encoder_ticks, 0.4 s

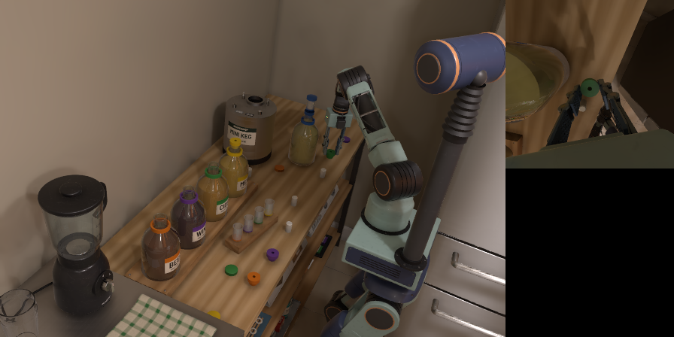R joints 40 61 -31 70 33 57 -20, 376 -517 87, 1 0 -100, -82 -58 -1, 39. Torso joints 405. Base. Camera -106 1317 1219, 34 -75 -56, -88 -47 9
2500,2737,1698,2847,2422,2701,1817,39,405,0,0,2048

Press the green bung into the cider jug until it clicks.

2385,2614,1709,3014,2375,2654,1778,32,405,0,0,2048
